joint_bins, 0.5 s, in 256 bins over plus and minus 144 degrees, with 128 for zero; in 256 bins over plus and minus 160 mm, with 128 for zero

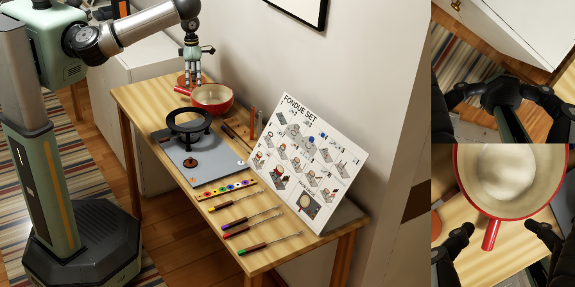R joints 116 38 -126 102 -76 16 -73, 517 -285 133, -7 -13 -99, -75 -65 14, 71, tips 0 -51 145, 23 100 131, 0 38 146, -23 103 129. L joints 128 81 -118 108 -79 14 -138, 493 426 204, 23 -23 -94, 21 -94 28, 40, tips 0 30 129, 23 -97 134, 0 -28 131, -23 -99 132. Torso joints 722. Base. Camera -823 -1572 1135, 61 53 -59, 65 -76 -1

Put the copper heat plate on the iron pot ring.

126 118 125 117 128 132 147 83 128 138 128 128 128 128 128 120 128 128 128 128 128 128 128 128 128 128 128 82 128 128 128 128 127 128 128 128 128 128 128 128 129 128 128 128
